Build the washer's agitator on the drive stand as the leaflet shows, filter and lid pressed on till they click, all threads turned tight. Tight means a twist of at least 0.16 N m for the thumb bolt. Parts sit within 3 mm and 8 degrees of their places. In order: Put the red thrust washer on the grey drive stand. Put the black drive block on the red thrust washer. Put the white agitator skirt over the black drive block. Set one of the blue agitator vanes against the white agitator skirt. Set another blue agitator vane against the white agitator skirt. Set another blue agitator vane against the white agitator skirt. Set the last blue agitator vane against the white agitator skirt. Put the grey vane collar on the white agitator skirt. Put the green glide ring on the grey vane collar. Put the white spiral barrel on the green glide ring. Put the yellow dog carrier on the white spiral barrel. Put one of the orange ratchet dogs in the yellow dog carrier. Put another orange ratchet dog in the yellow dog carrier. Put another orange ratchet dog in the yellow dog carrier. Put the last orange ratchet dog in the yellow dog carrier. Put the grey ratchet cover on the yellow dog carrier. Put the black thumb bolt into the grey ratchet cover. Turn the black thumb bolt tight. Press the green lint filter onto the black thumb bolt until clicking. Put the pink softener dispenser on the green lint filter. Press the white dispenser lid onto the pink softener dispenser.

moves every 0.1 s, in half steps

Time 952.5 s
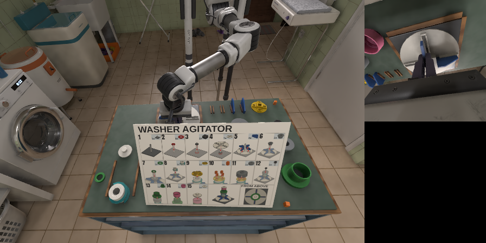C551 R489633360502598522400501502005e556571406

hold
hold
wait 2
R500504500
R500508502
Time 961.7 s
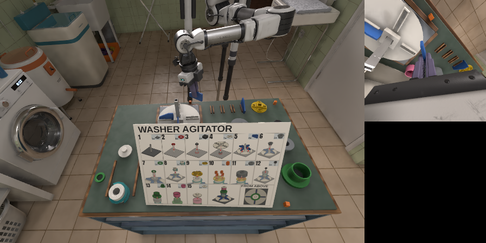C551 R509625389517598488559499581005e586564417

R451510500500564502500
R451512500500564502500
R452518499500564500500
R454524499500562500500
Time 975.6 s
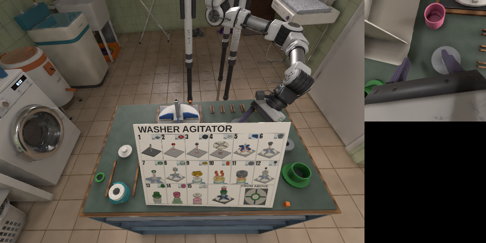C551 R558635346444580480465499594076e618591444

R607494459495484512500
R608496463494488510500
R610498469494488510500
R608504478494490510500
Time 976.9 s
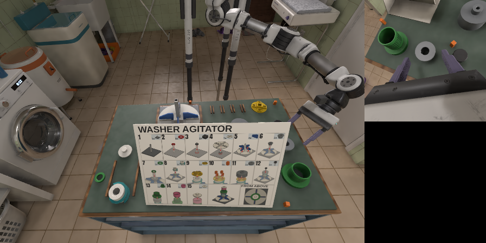C551 R599638338439571466452500587076e618597447

R495506497
R488512495
R479522489
R473528484498498500500
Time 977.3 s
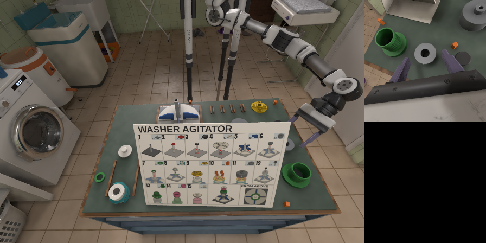C551 R596641337439571466452500587076e617598446

R473530484
R478526487
R485516491
R493510496
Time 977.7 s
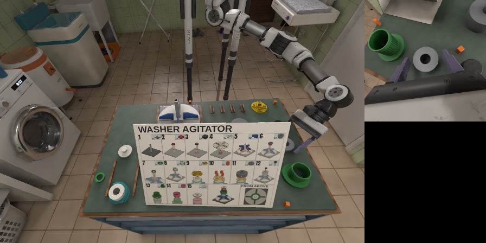C551 R592646334439571465451500587076e615600444

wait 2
R500500500500500500460
R500500500500500500460
R500500500500500500460
hold
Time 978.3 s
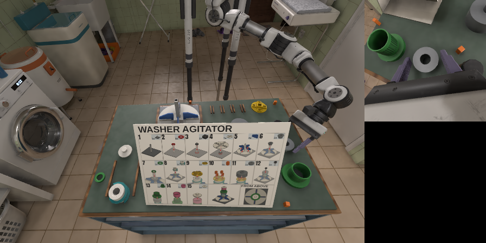C551 R592646334439571465451500587070e615601444

R500498500500500500460
R500498500500500500490
R500500500500500500490
R500500500500500500490
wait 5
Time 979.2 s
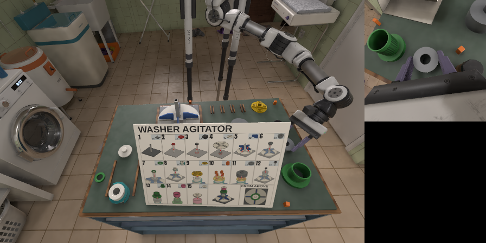C551 R592646334439571465451500587057e615601444

R498492500
R496480501
R487460505500498500500
R473444509500496502500
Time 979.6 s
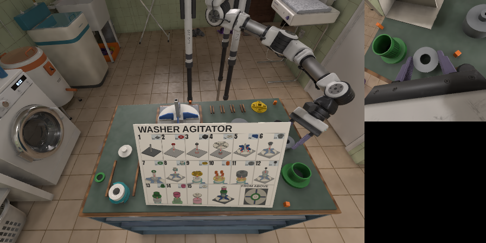C551 R590641335439571465450500587057e616599445

R453430518500492502500
R433424522500488500500
R423424529500488500500
R417428531500490502500
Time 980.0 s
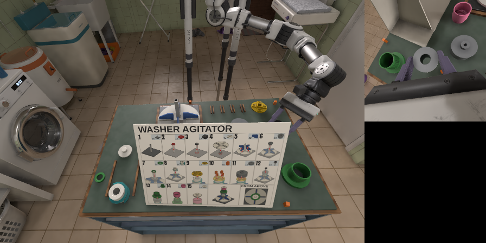C551 R577626340442571460443500582057e622593452

R413434532500490502500
R409438533500490500500
R408440535500492500500
R404444536500492502500
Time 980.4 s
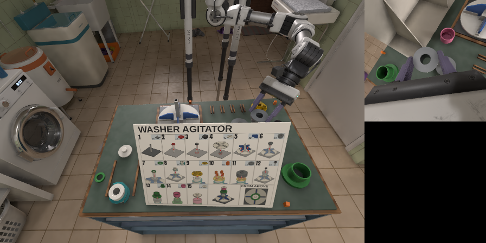C551 R558613347445571456438500578057e625584455

R401450534500492502500
R400456537500494500500
R398460537500496500500
R396464538500496500500
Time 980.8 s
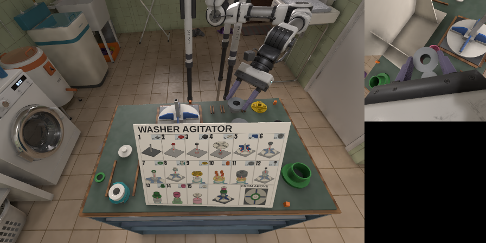C551 R538604354447571454434500575057e624574453

R394470538500494502500
R393478541
R395484540500496500500
R393490541
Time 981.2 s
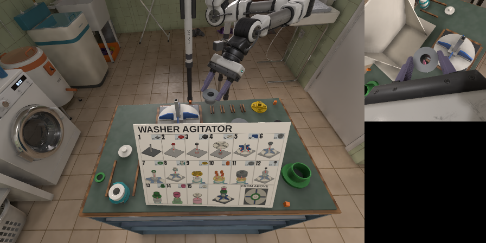C551 R516600362449571452432500573057e619563447

R393498541500498500500
R393508541500498502500
R398518537
R406524535500498500500
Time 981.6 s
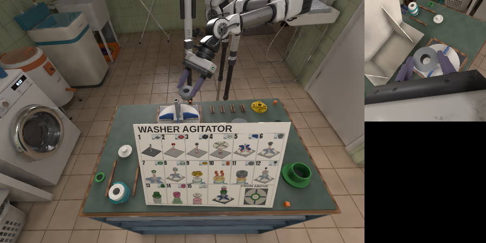C551 R497602369449571452431499572057e609556437

R429522528
R455518517
R479508507
hold
